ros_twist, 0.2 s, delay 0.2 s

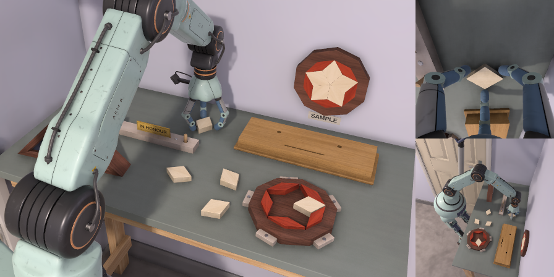R 525 156 900, 0 1 -100, 97 -26 0, 59, tips 0 -38 147, 32 19 147, -33 19 147. Base. Camera -283 -524 1621, 62 51 -59, 64 -77 1

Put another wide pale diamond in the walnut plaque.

twist: {linear: {x: 0.000, y: 0.000, z: 0.000}, angular: {x: 0.00, y: 0.00, z: 0.00}}
gripper: {position: 0.045}
thumb: {thumb_x: 0.000, thumb_y: 0.018, thumb_z: 0.000}
index: {index_x: -0.012, index_y: -0.004, index_z: 0.000}
middle: {middle_x: 0.012, middle_y: -0.011, middle_z: 0.000}
cmd_vel: {linear: {x: 0.000, y: 0.000}, angular: {z: 0.00}}
